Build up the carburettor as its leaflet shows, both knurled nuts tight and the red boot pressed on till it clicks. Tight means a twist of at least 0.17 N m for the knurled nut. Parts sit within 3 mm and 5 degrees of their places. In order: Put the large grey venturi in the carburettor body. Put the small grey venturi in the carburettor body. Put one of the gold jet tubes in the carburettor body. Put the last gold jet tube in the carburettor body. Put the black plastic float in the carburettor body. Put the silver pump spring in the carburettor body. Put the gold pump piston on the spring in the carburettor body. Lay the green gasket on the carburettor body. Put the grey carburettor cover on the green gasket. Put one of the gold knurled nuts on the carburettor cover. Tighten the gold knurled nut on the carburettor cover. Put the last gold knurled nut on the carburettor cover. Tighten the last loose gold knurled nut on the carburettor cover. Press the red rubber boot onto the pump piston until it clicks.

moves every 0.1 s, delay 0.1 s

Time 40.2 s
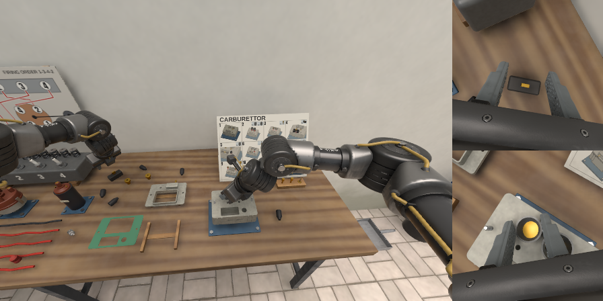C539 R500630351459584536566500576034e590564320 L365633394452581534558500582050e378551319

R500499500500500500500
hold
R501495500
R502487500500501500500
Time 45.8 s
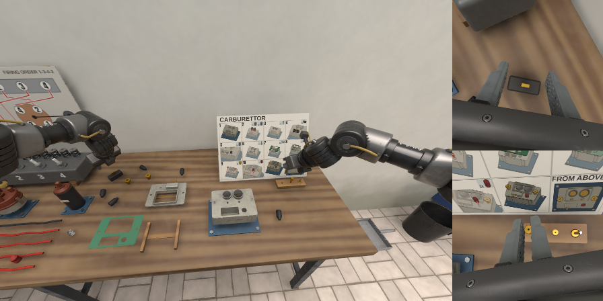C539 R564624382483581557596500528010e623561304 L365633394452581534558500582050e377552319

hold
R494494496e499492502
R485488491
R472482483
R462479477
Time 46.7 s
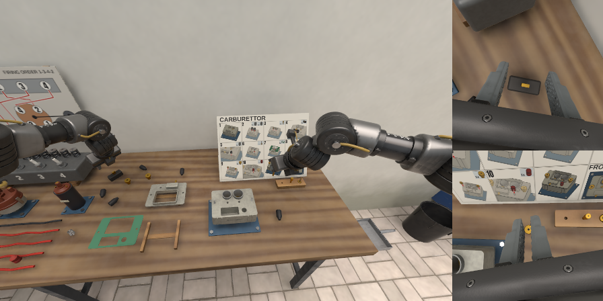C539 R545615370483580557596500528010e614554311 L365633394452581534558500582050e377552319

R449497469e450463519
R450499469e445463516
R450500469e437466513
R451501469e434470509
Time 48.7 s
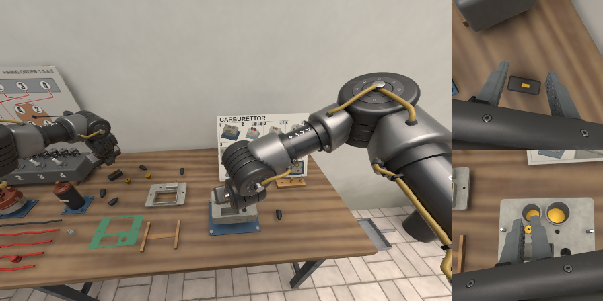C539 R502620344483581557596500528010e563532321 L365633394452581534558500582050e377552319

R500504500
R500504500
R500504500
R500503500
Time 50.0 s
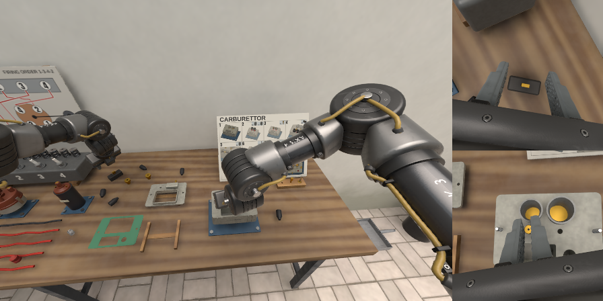C539 R502626344483581557596500528010e562538322 L365633394452581534558500582050e377551319

R500504500500500500514
R500500500500500500507
hold
hold
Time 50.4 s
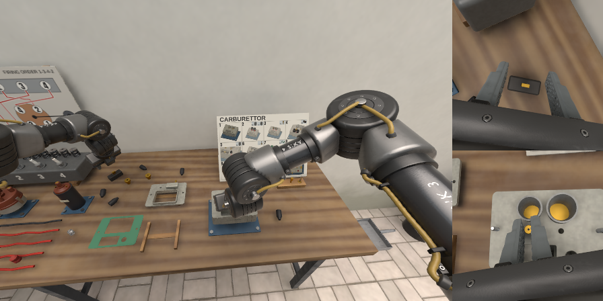C539 R502629344483581557596500528013e562540323 L365633394452581534558500582050e377552319

R501498500
R501490500
R505481502500500500519
R520480510
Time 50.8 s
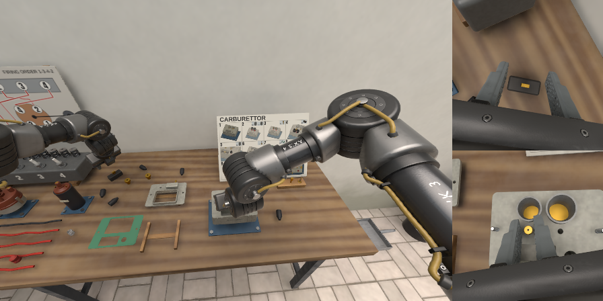C539 R502627344483581557596500528017e563539322 L365633394452581534558500582050e377551318

R537485519
R549492526
R554497528e562502491
R555500528
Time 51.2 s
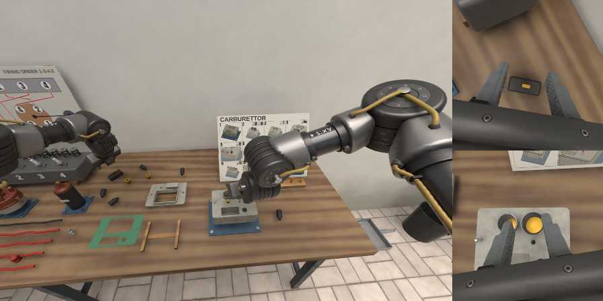C539 R514621351483581557596500528036e579535321 L365633394452581534558500582050e378552319

R554499528
R553500527
R554500528
R554500528e543504479
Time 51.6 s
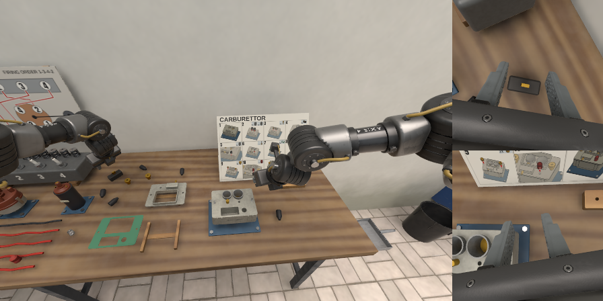C539 R536621362483581556596500528036e603538315 L365633394452581534558500582050e377552319

R553500528e536503480
R553499528
R553501527
R550508526
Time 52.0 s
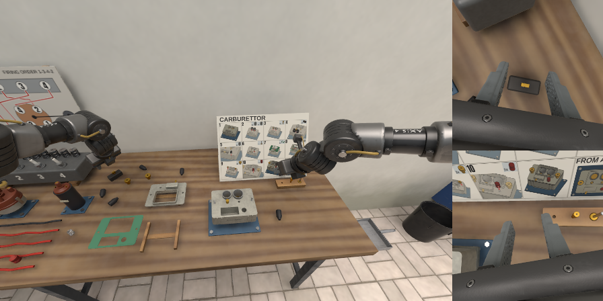C539 R557621373483581556596500528036e619540306 L365633394452581534558500582050e377552319

R544517522
R529523515
R513522507
R502514502
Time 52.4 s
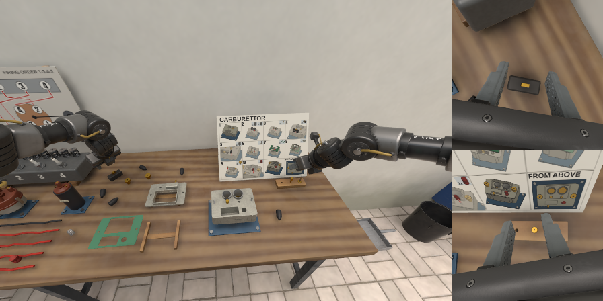C539 R574627382483581556596500529036e626546302 L365633394452581534558500582050e377551319

hold
R500500499
hold
hold
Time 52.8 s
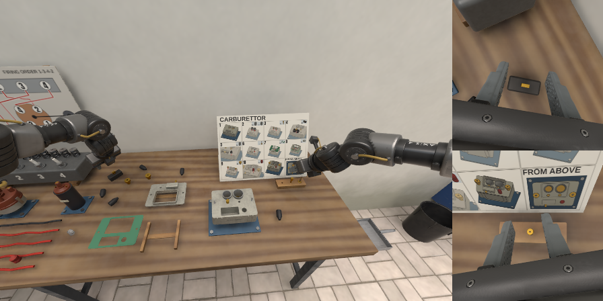C539 R575630383483581557596500529036e626548302 L365633394452581534558500582050e377552319

hold
R499500500
hold
hold
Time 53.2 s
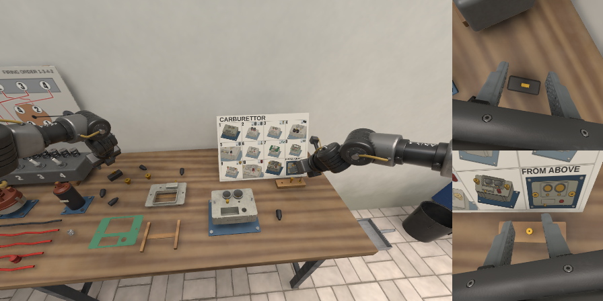C539 R575630383483581557596500528036e626548302 L365633394452581534558500582050e377551318

hold
R499508499
R498516499
R498523499
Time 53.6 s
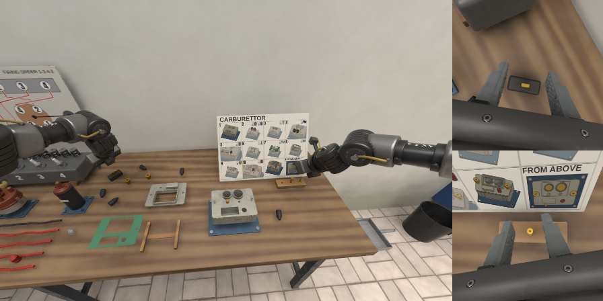C539 R575632382483581557596500528036e626549302 L365633394452581534558500582050e377552319

R498522501
R498521500
R499517500e496508503
R500510499
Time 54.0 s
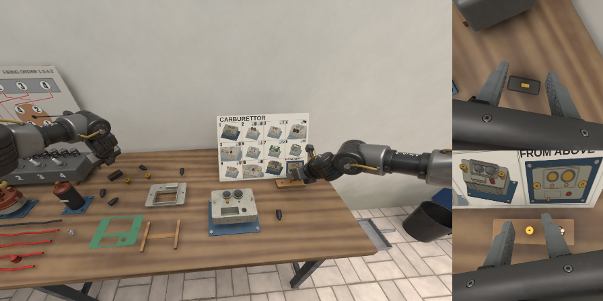C539 R574641383483581556596500528036e625555303 L365633394452581534558500582050e377551318

R500503500
hold
R500500500500501500464
hold
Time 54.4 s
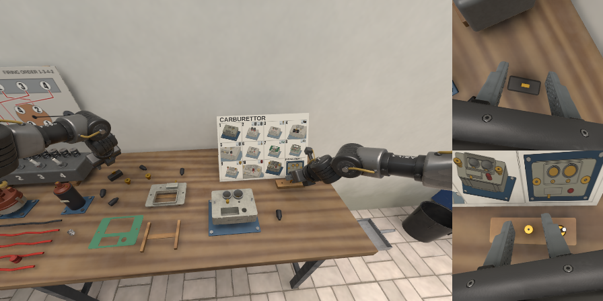C539 R574643383483581557596500528036e624556304 L365633394452581534558500582050e377552319

R500500499500500500500
R500500499
hold
hold
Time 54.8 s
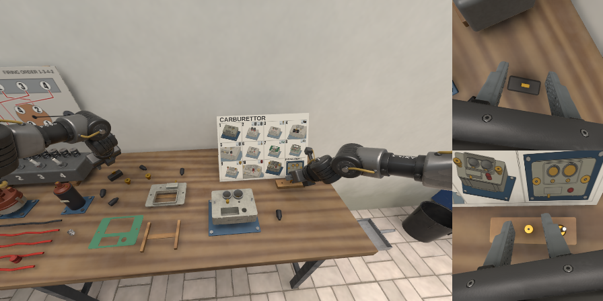C539 R574643382483581557596500528036e624556304 L365633394452581534558500582050e377552319

hold
hold
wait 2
R500498500
R500491500
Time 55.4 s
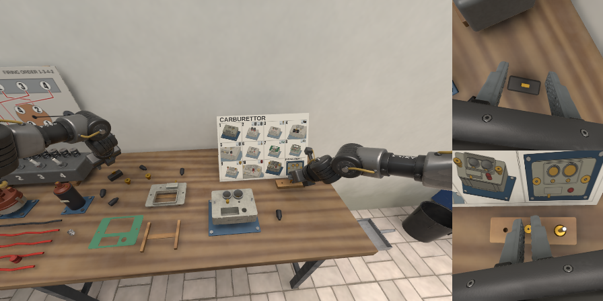C539 R574643382483581557596500528010e624556304 L365633394452581534558500582050e377552319

R500481500
R500467500
R500459500
R500462500
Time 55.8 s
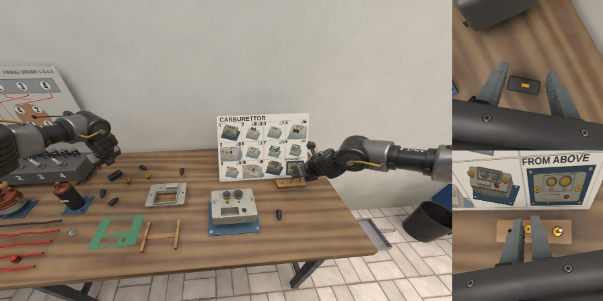C539 R574634383483581557596500528010e625552303 L365633394452581534558500582050e377552318

R500473500
R500485500
hold
hold
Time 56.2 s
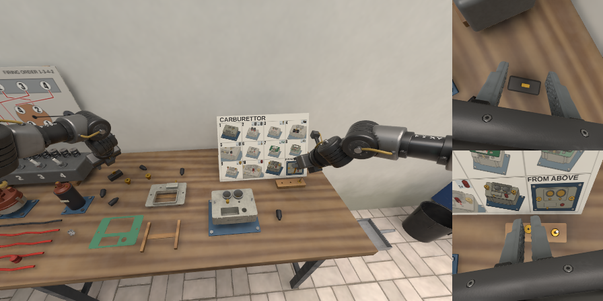C539 R574624382483581557596500528010e626545302 L365633394452581534558500582050e377552319

hold
R493495496
R485489491
R472482483e490482505
R462480477e485480508
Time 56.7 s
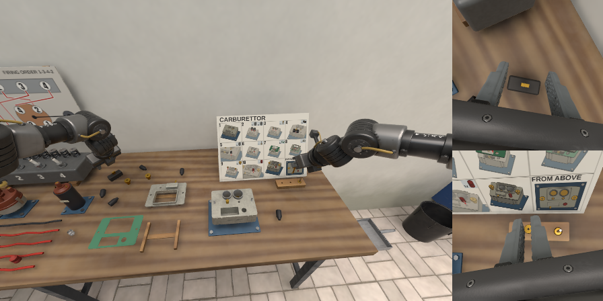C539 R571622381483581557596500528010e625543302 L365633394452581534558500582050e377552318

R455480472
R452485471
R451491470
R451495470
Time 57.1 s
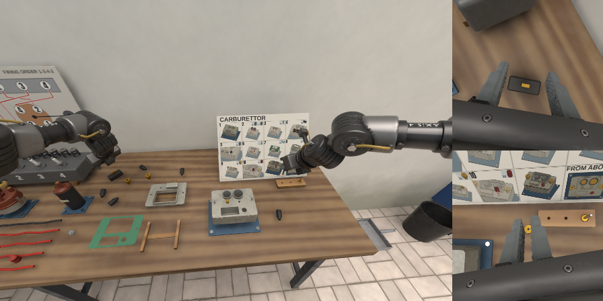C539 R555615371484581557596500528010e618536306 L365633394452581534558500582050e377551319

R450498469
R450499469e452485519
R449499469
R450500469
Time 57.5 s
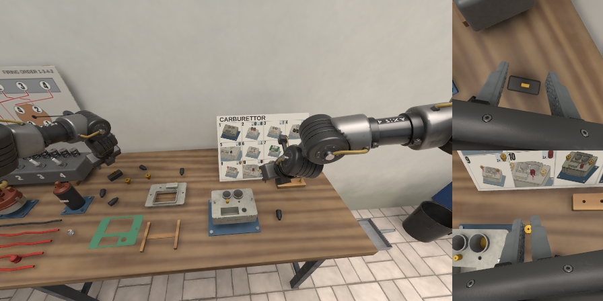C539 R535613358483581557596500528010e602531314 L365633394452581534558500582050e377551318

R451504470
R457507474
R472514483
R488518492
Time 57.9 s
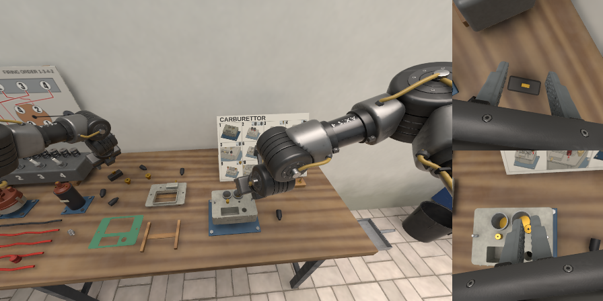C539 R515615347483581557596500528010e579528319 L365633394452581534558500582050e378552319

R498514498
R501506500
hold
hold
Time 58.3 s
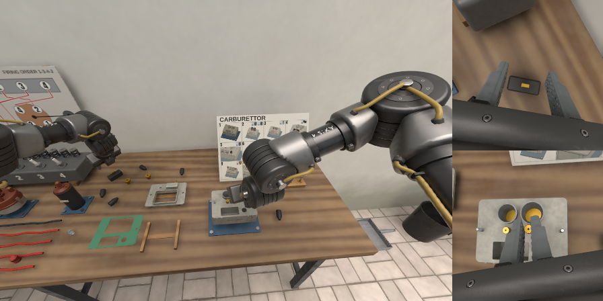C539 R512620345483581557596500528010e573532321 L365633394452581534558500582050e377552318

hold
R500502500
R501504500
R501505500
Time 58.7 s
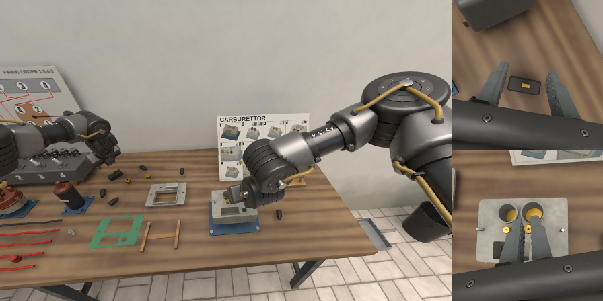C539 R512620345484581557596500528010e574532321 L365633394452581534558500582050e378552319

R500504500
R500503500
R500503499
hold
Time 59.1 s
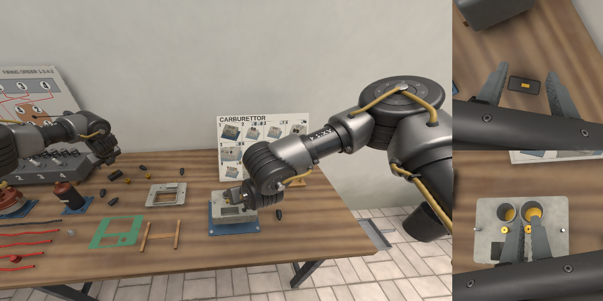C539 R512622345483581557596500528010e574534321 L365633394452581534558500582050e377552319

hold
hold
R500506500
R500512500
